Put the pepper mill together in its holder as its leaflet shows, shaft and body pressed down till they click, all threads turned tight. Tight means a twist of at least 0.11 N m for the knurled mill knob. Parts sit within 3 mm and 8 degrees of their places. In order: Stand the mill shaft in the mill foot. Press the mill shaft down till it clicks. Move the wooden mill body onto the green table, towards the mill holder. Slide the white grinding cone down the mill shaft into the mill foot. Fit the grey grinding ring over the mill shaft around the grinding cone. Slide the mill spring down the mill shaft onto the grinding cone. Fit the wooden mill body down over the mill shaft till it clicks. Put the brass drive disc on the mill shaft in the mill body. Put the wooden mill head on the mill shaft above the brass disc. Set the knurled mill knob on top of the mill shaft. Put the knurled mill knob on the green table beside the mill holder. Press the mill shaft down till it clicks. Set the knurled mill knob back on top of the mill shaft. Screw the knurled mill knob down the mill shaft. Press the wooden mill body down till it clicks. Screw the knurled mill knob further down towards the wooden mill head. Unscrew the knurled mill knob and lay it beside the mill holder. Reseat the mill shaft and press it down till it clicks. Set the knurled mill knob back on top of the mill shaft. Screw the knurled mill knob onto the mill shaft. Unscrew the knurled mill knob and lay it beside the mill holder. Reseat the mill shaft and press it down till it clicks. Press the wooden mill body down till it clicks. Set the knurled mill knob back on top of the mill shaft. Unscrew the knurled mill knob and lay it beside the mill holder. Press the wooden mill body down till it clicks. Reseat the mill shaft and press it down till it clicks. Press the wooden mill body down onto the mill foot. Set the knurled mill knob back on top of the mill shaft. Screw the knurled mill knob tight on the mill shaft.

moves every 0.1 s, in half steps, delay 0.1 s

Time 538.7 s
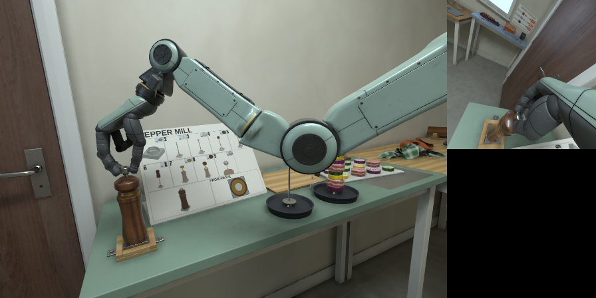C511 R441531372500600499402500518016t519538649i531572649m508573650r486552568e539522352

R499500498502586499500
R500500497502586499500
R499500498503584497500
R499500498503582497500
R499500498502578499500
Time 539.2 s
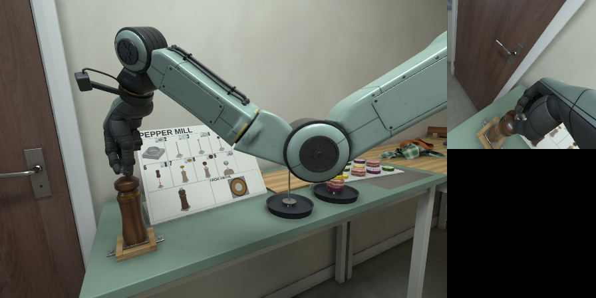C511 R440531372499600499446500584016t519538649i531572649m508573650r486552568e534518340

R499500498502574499500
R500500500502568496500
R500500500502556496500
R500500500502548499500
R502500499500540500500
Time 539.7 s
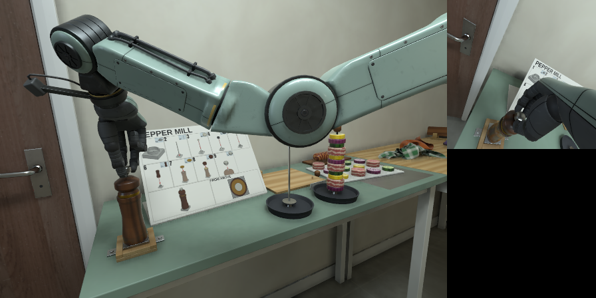C511 R440531372500600500504500600016t519538649i531572649m508573650r486552568e525500335

R502500499500520500500
hold
hold
Rt501512496i499495498m500493497
Rt500505499i499498500m500497499
Rt500499500i500501500m500501500
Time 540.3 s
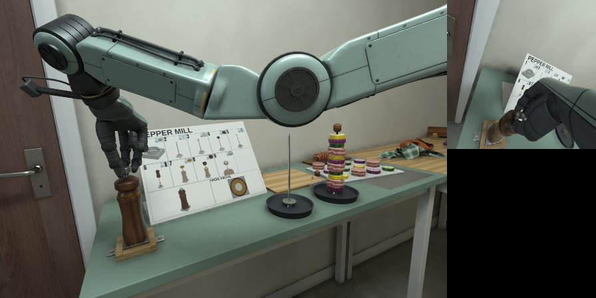C511 R440531371500600500513500599016t519538648i531573649m508573650r486552568e524496335

hold
Ri500501500m500501500
Rt500499500i500501500m500501500
Rt500498500i500502500m500502500
Rt500494500i500507500m500507500r500499502
Rt500493500i500507500m500508500r500498506
Rt500495500i500506500m500506500r500499506
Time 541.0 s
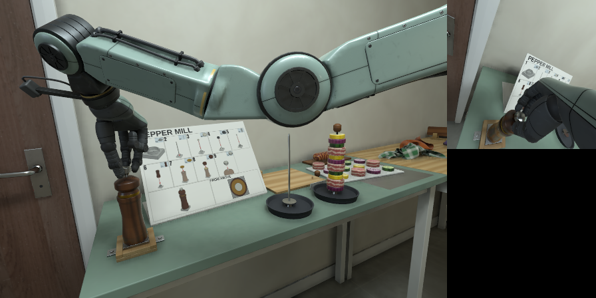C511 R440531371500600500513500599024t519534649i531576650m508577650r486551568e524496335

Rr500499507
Rr500499506
hold
Rr500499503
hold
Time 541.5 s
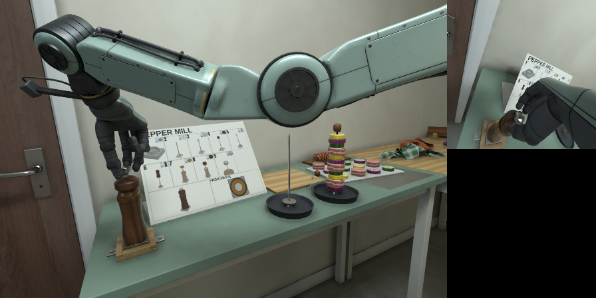C511 R440531371500600500513500599035t519529649i531582650m508583650r486549578e524496335

R500500500500484500500
R500500500500462500500
R501502502500452500500
R501500502500446500500
R500500500500436500500
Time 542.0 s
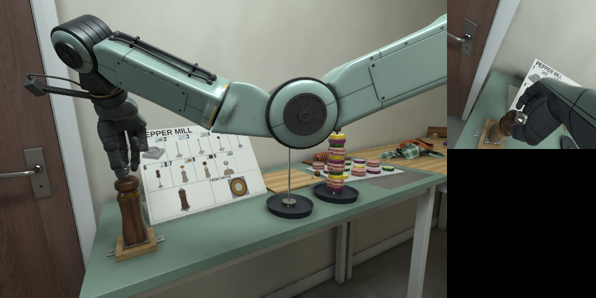C511 R440531371500600500489500599035t519529649i531582650m508583650r486548580e528506336

R500500500500430500500
R501500502500424500500
R501500502498420501500
R503502503497418500500
R501502502497414500500
